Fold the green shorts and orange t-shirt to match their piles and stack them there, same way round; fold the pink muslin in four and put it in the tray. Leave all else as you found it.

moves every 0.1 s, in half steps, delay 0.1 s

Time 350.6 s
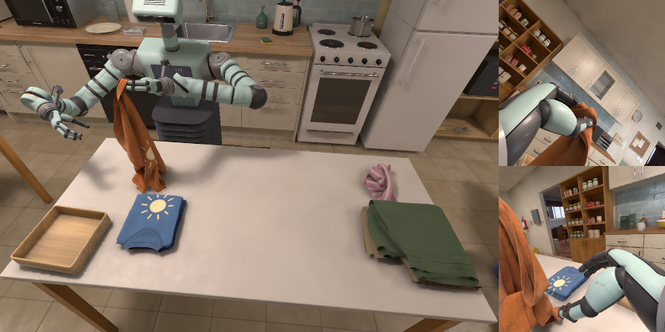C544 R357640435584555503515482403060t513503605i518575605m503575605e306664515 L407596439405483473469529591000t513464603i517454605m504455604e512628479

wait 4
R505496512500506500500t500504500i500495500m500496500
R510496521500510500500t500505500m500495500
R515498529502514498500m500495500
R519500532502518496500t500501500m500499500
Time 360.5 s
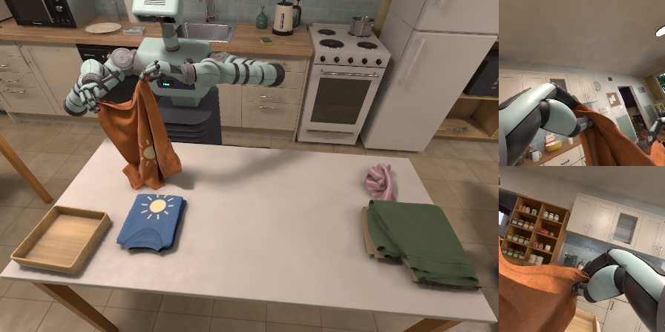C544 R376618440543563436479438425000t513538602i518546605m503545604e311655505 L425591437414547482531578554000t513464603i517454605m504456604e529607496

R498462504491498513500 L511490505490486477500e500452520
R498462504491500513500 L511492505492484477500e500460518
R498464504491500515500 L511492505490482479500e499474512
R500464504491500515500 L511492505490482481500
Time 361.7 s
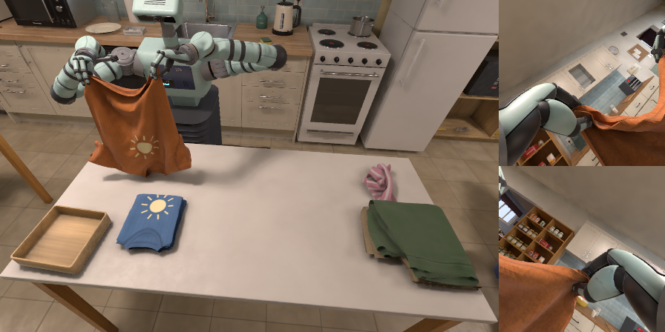C544 R377595441524560424504421438000t513538603i518545605m504545604e311635498 L434589436454563438534577554000t513463603i517453605m504456604e529597501

R508466503491500513500 L511494505490476501500
R507470505491498511500 L508494503490480503500
R506478503493498509500 L506494503492486501500
R504486502497500506500 L504496504496490500500
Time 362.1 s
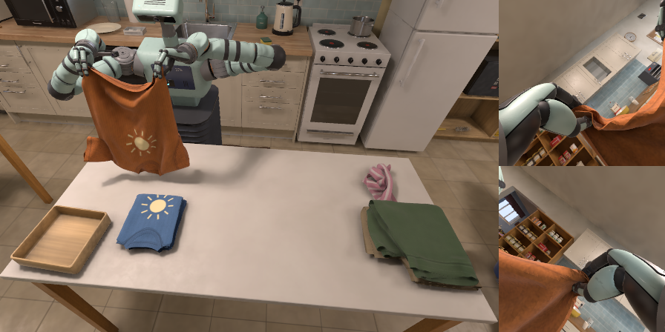C544 R379589441519558421511418444000t513538603i518545605m504545604e312631497 L437588436465558426524581553000t513463603i517453605m504456604e528597499

R502492504
hold
hold
hold
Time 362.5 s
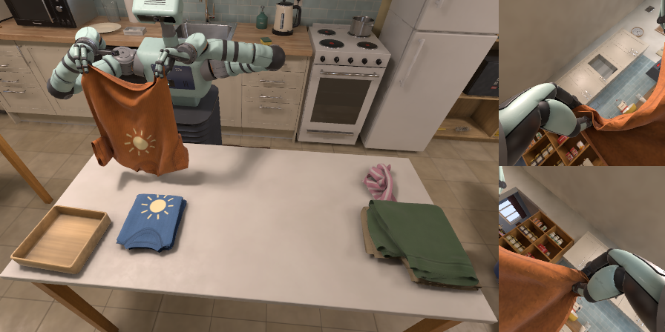C544 R379588441518557420513418444000t513538603i518545605m504545604e312630497 L437588436467557425522582553000t513463603i517453605m504456604e528597499

L500496502
hold
R498496504
hold
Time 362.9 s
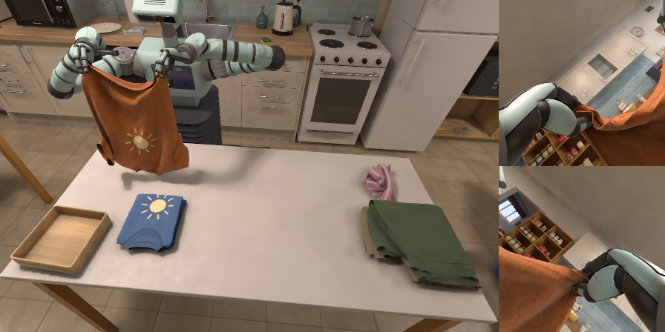C544 R379588441518557420513418444000t513538603i518545605m504545604e312630497 L437588436467557425522582553000t513463603i517453605m504456604e528597499

hold
hold
hold
hold
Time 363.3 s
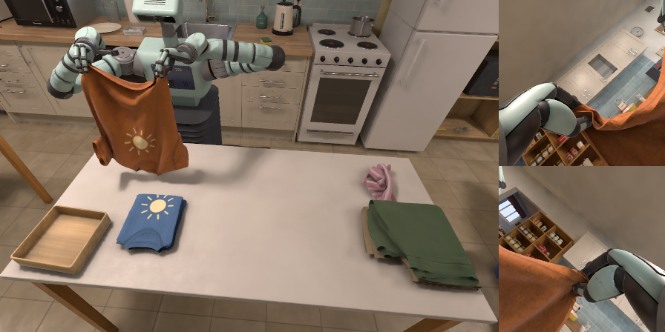C544 R379588441518557420513418444000t513538603i518545605m504545604e312630497 L437588436467557425522582553000t513463603i517453605m504456604e528597499

hold
hold
hold
hold
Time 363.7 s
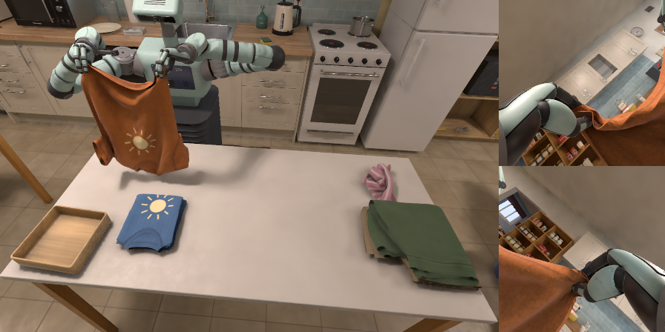C544 R379588441518557420513418444000t513538603i518545605m504545604e312630497 L437588436467557425522582553000t513463603i517453605m504456604e528597499

hold
hold
hold
hold
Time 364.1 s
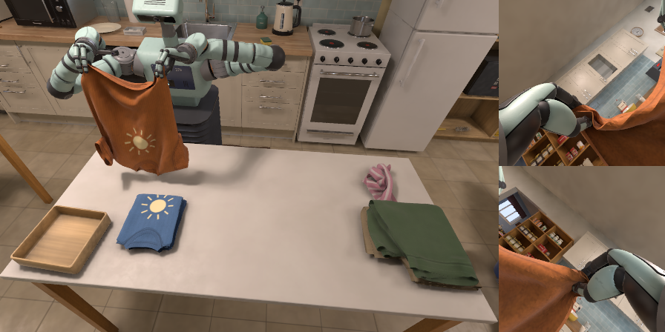C544 R379588441518557420513418444000t513538603i518545605m504545604e312630497 L437588436467557425522582553000t513463603i517453605m504456604e528597499

hold
hold
hold
hold
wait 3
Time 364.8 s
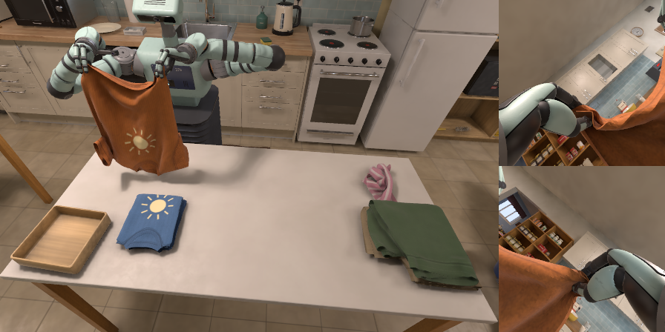C544 R379588441518557420513418444000t513538603i518545605m504545604e312630497 L437588436467557425522582553000t513463603i517453605m504456604e528597499

hold
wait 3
R498498504 L500498504
R497498506 L503498506500498500500
R493500509500502500500 L507500507
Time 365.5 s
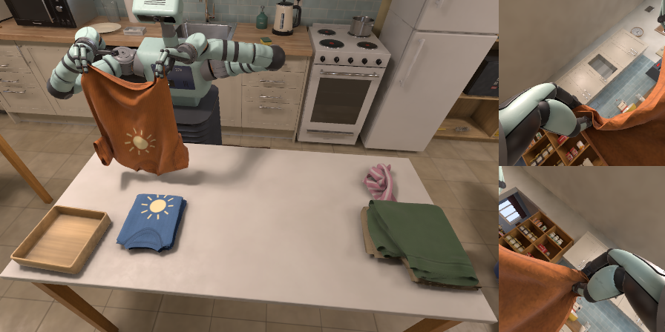C544 R379588441518557420513418444000t513538603i518545605m504545604e312630497 L437588436468557425522582553000t513463603i517453605m504456604e528597499

R491500509 L509500509500498498500
R491500509500502500500 L509500509
R491502511 L509502509500498500500
R491502511500504500500 L509502507500496500500
